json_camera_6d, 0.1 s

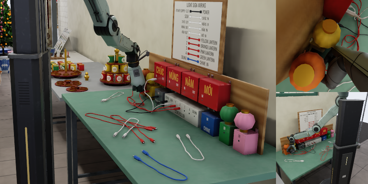R 6 -18 2244, -4 57 82, 27 79 -54, 0, tips 20 44 129, 25 66 132, 8 54 76, -14 52 67. Base. Camera 546, 2 -97 -23
{"arm": {"position": [0.006, -0.018, 2.244], "rotation": [0.961, -0.205, 0.185, 0.274, 0.794, -0.543], "gripper": 0.000, "thumb": [0.020, 0.044, 0.129], "index": [0.025, 0.066, 0.132], "middle": [0.008, 0.054, 0.076], "ring": [-0.014, 0.052, 0.067]}, "base": [0.000, 0.000, 0.000]}

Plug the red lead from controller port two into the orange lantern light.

{"arm": {"position": [0.012, -0.021, 2.247], "rotation": [0.960, -0.208, 0.186, 0.277, 0.796, -0.538], "gripper": 0.000, "thumb": [0.026, 0.065, 0.116], "index": [0.029, 0.045, 0.117], "middle": [0.008, 0.054, 0.076], "ring": [-0.014, 0.052, 0.067]}, "base": [0.000, 0.000, 0.000]}
